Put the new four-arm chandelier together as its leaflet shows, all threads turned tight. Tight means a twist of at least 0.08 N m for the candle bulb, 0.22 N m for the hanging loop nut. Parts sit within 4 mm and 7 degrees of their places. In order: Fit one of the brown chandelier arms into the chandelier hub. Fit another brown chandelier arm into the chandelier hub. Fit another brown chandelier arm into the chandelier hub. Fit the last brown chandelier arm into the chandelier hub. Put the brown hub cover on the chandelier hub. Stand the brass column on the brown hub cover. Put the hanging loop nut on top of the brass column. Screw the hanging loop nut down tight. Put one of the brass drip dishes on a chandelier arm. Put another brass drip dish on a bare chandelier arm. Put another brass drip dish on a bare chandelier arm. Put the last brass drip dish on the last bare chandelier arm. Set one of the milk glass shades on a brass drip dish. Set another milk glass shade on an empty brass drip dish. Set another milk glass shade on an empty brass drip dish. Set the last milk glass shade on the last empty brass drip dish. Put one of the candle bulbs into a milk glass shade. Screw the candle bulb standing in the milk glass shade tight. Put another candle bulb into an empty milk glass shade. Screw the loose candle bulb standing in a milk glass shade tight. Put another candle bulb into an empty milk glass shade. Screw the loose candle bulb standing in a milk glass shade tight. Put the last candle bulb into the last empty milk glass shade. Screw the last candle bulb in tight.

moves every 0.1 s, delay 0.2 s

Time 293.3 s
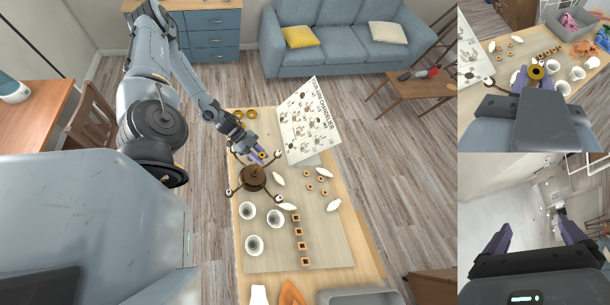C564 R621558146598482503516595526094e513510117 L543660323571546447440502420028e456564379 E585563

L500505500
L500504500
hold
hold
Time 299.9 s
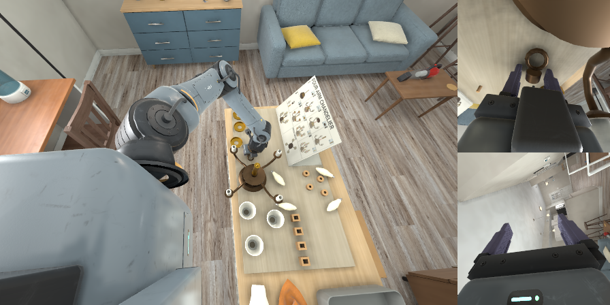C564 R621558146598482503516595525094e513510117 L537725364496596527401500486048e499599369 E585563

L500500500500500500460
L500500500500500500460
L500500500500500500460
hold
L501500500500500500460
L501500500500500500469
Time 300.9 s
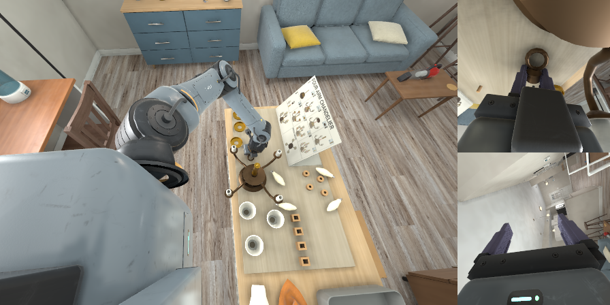C564 R621558146598482503516595526094e513510117 L537725364496596527401500486029e499599369 E585563

L500466499499499499500
L500456498495499496500
L501456495491497492500
L502464492485495488500
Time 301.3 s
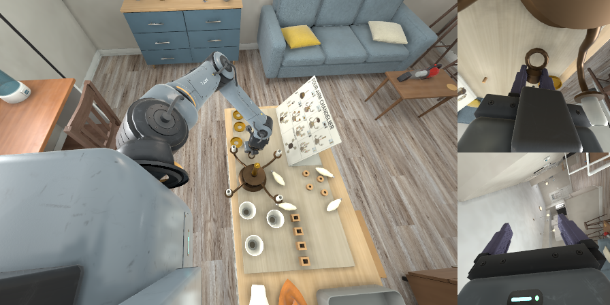C564 R621558146598482503516595525094e513510117 L537714364498597525401502485029e496594372 E585563

L504473488481495485500
L503478487479495484500
L503480487478495484500
L504481487477494485500
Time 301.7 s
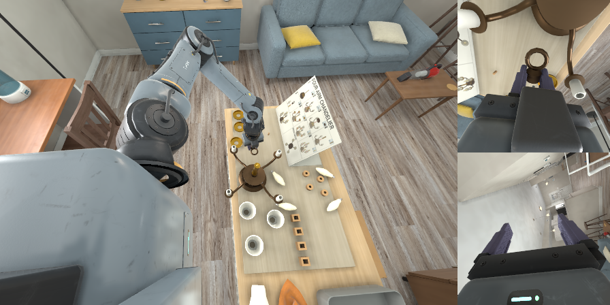C564 R621558146598482503516595526094e513510117 L539699360515599503404515476029e480580379 E585563

L504482487477495486500
L504483487477495486500
L503483488476495487500
L502482488476496487500
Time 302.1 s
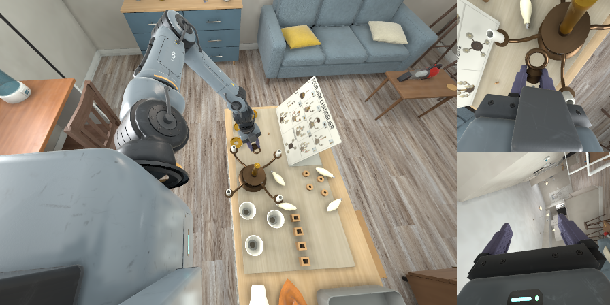C564 R621558146598482503516595525094e513510117 L540691354537589473411525462029e468571380 E585563

L502481488476497488500
L502482487475497489500
L501482487475498489500
L501481487475498490500
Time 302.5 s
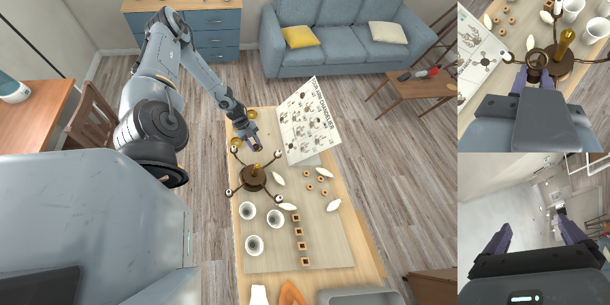C564 R621558146598482503516595526094e513510117 L541682348553566447418523447029e464569380 E585563

L501480486475499491500
L500480484474500491500
L499480481475501491500e521535495
L498482477477502491500e520538492
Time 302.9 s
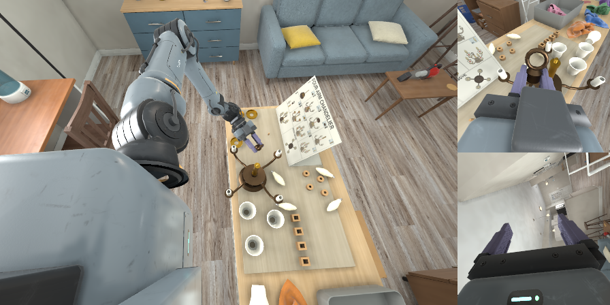C564 R621558146598482503516595526094e513510117 L542674343562534429422513438029e468575380 E585563

R500500500 L500485473480502493500
L498495468486501496500
L498504468493500497500
L499512477
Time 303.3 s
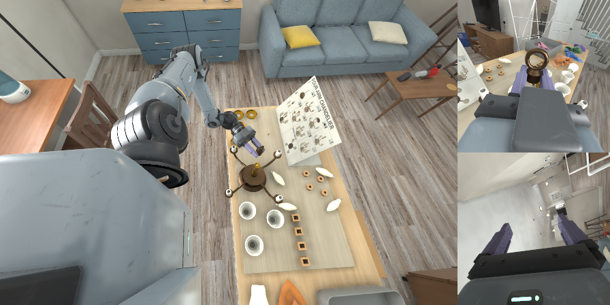C564 R621558146598482503516595525094e513510117 L541667332562504422422501438029e475589377 E585563

L500515487
L500508495
L500502499
hold
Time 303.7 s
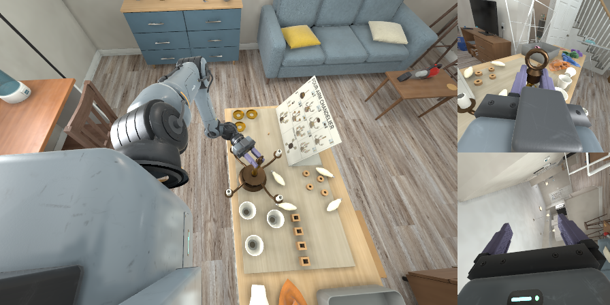C564 R621558146598482503516595525094e513510117 L541671323562500422422500438029e477597374 E585563

hold
L500501500
L500503500
L500505500500500501500
L500506500
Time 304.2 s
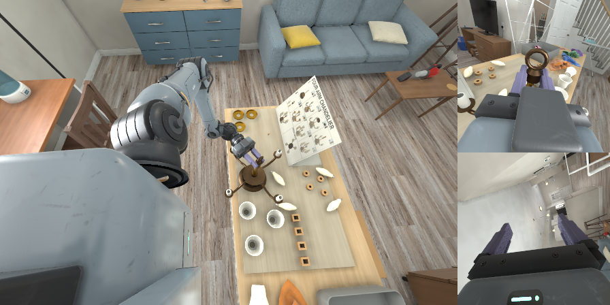C564 R621558146598482503516595526094e513510117 L541671323562500422422500438029e478597374 E585563

L500506500
L500505500
L500505500
L500506500
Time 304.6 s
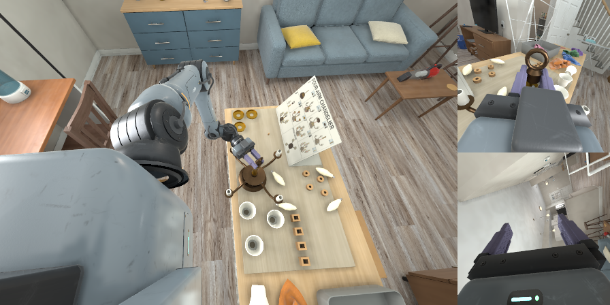C564 R621558146598482503516595526094e513510117 L541674323562501422422500438029e478599373 E585563

L500505500
hold
L500500500
hold
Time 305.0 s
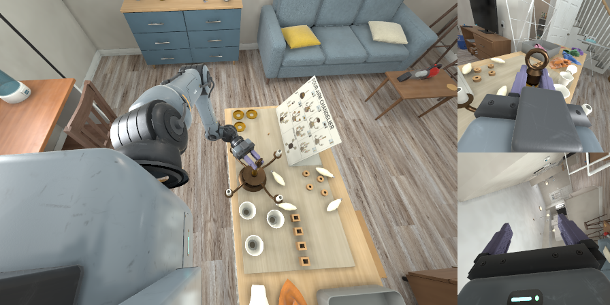C564 R621558146598482503516595525094e513510117 L541676323562500422422500438029e478602372 E585563

hold
hold
hold
hold
L500500500500500500523
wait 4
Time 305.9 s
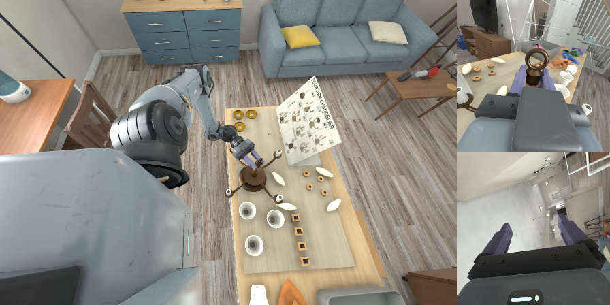C564 R621558146598482503516595526094e513510117 L541676323562500422422500438039e478602372 E585563

hold
L501500500504500503500
L502499501512500510500
L501497503519500515500
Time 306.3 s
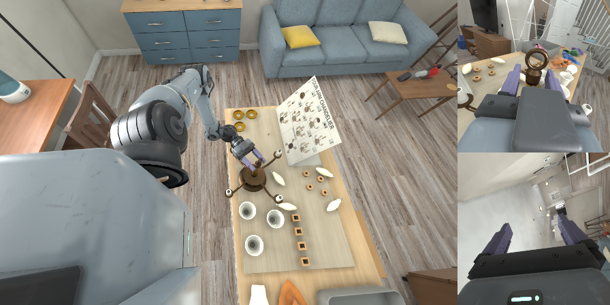C564 R621558146598482503516595525094e513510117 L541676323562501422422500438052e478602372 E585563

L498497502521500517500
L496498499521501518500
L497498499522503518500
L498497500525505519500
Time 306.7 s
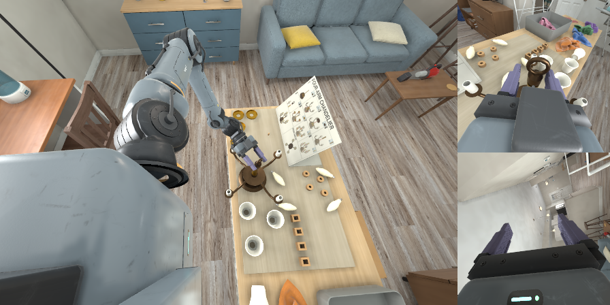C564 R621558146598482503516595526094e513510117 L541675323559535427422500437052e472580379 E585563

L497496501528508520500
L497496502529512520500
L498496503530517518500
L499496502531523516500
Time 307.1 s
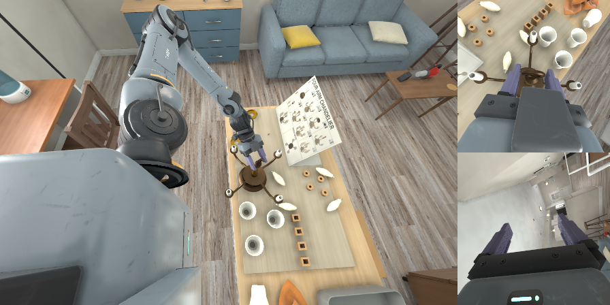C564 R621558146598482503516595526094e513510117 L540674323537574444417501445052e463568380 E585563

L499495502533529513500
L500494503534536508500
L501495503530544503500e559515489
L502498501516551500500e536506492
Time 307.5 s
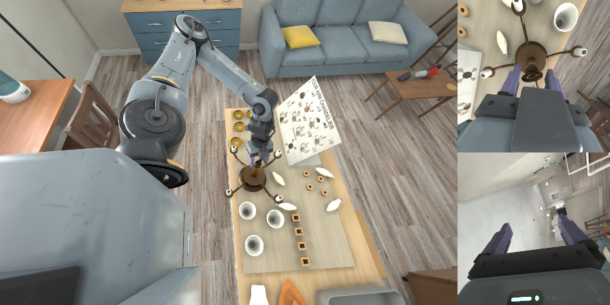C564 R621558146598482503517595526094e513510117 L539671325505598480402501481052e478573380 E585563

L501500500505555500500
L499501500501554500500
L500501499500544500500
L501501499500524500500
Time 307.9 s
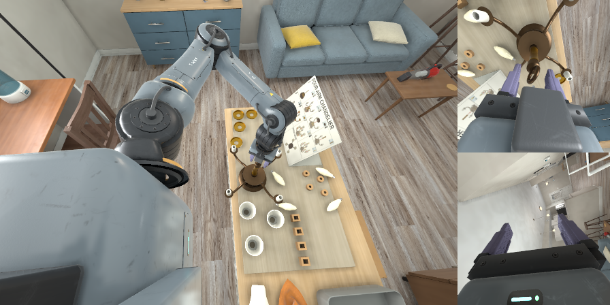C564 R621558146598482503517595526094e513510117 L539670326500600500417500556052e493576377 E585563

hold
hold
L500500500500500500460
L500500500500500500460
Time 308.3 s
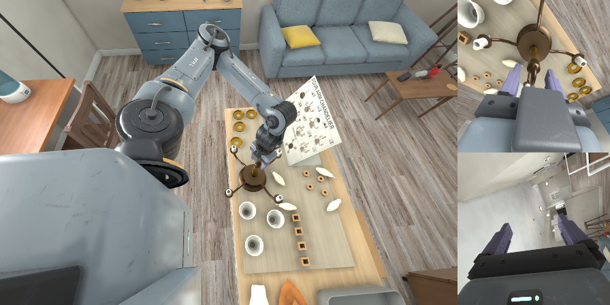C564 R621558146598482503516595526094e513510117 L539670325500600500438500579052e493577376 E585563

L500500500500500500460
hold
L500500500500499500460
hold
L500500500500500500500
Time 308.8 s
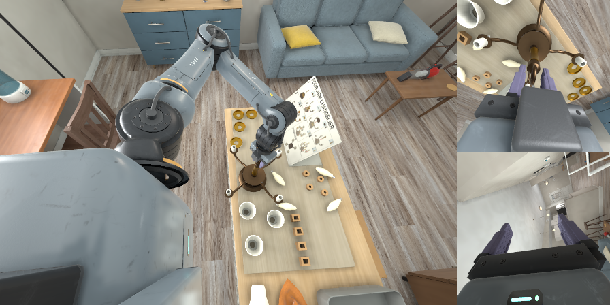C564 R621558146598482503516595525094e513510117 L539670325500600500439500579026e493577376 E585563

hold
hold
hold
L500501500500502500500
